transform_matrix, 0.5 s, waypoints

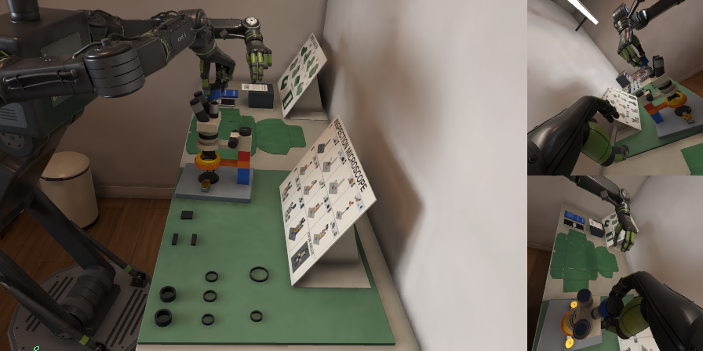R 435 164 329, -1 -1 -100, 39 92 -1, 33, tips 15 22 124, 24 70 126, 6 70 125, -10 42 56, -22 42 51. L 506 433 276, 19 -47 -86, -32 80 -51, 51, tips 15 -14 124, 24 -80 125, 6 -80 125, -10 -41 66, -21 -39 59. Base. Camera 735 -935 778, -11 83 -54, 98 17 6
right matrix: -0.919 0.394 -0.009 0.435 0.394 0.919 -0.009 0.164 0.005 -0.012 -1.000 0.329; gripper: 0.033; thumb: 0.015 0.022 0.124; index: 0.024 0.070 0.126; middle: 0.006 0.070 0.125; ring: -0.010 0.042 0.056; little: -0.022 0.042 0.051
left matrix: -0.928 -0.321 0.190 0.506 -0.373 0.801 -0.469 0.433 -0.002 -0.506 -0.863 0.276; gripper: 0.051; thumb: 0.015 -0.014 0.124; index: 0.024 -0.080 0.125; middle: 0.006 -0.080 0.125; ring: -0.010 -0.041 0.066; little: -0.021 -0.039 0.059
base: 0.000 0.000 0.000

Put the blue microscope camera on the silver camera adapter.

right matrix: -0.919 0.395 -0.005 0.435 0.395 0.919 0.001 0.164 0.005 -0.001 -1.000 0.324; gripper: 0.018; thumb: 0.016 0.039 0.120; index: 0.023 0.061 0.124; middle: 0.006 0.061 0.123; ring: -0.011 0.042 0.056
left matrix: -0.928 -0.321 0.190 0.505 -0.373 0.800 -0.469 0.434 -0.002 -0.506 -0.862 0.276; middle: 0.006 -0.079 0.125
